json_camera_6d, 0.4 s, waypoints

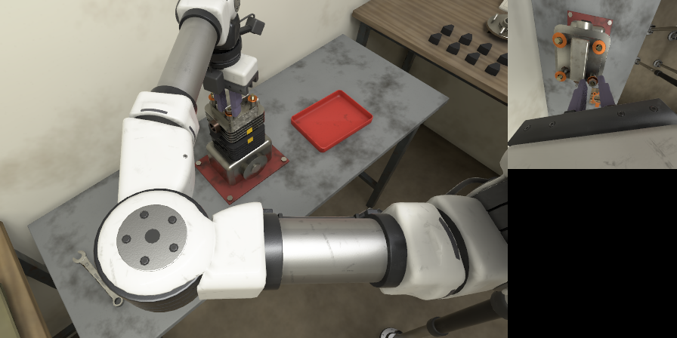R -48 -122 659, 4 54 84, 88 38 -28, 21. Base. Camera 1458, -4 -55 -84
{"arm": {"position": [-0.048, -0.122, 0.659], "rotation": [0.471, -0.751, 0.463, 0.881, 0.378, -0.284], "gripper": 0.021}, "base": [0.000, 0.000, 0.000]}

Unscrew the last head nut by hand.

{"arm": {"position": [-0.048, -0.122, 0.658], "rotation": [0.984, -0.167, 0.064, 0.175, 0.827, -0.535], "gripper": 0.021}, "base": [0.000, 0.000, 0.000]}
